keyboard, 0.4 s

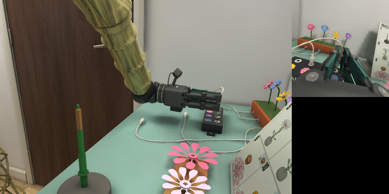R 210 193 599, 94 4 -34, -34 -2 -94, 10. Camera 284, 1 29 96, 100 -2 0

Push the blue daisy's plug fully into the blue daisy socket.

> d2 f1 s1 i1 l2 x10
